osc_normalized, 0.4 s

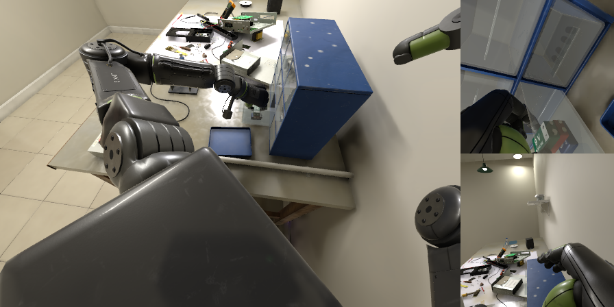R 293 92 1243, 0 81 -59, 87 29 41, 96, tips 15 -12 123, 21 106 124, 4 106 125, -13 107 122, -28 104 102. L 451 387 822, 41 28 -87, -66 74 -8, 11, tips 15 -27 124, 15 -63 125, 6 -44 69, -9 -40 60, -21 -40 55. Camera 62 58 1272, 31 42 -85, 80 -60 0

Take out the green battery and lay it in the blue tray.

[0.003, 0.000, -0.001, 0.000, 0.000, 0.000, -1.00, 0.000, 0.000, 0.000, 0.000, 0.000, 0.000, 0.000, 0.000, 0.000, 0.000, 0.000, 0.000, 0.000, 0.000, 0.000, -0.009, 0.008, 0.068, -0.019, -0.010, -0.014, 1.00, 0.000, 0.000, 0.000, 0.000, 0.000, 0.000, 0.001, -0.001, -0.021, 0.001, -0.006, -0.013, -0.004, -0.006, -0.015]
